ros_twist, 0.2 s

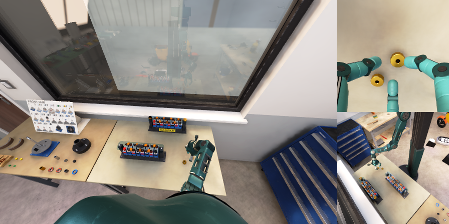R 485 101 901, -2 1 -100, -27 -96 0, 42, tips 0 -29 152, 25 15 153, -25 15 152. Base. Head 34 46. Camera 96 45 1730, 57 39 -72, 56 -83 0

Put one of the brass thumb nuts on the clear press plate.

twist: {linear: {x: 0.005, y: -0.039, z: -0.019}, angular: {x: 0.00, y: -0.02, z: -0.15}}
gripper: {position: 0.042}
thumb: {thumb_x: 0.000, thumb_y: 0.000, thumb_z: 0.000}
index: {index_x: 0.000, index_y: 0.000, index_z: 0.000}
middle: {middle_x: 0.000, middle_y: 0.000, middle_z: 0.000}
cmd_vel: {linear: {x: 0.000, y: 0.000}, angular: {z: 0.00}}
head: {pan: 0.00, tilt: 0.00}
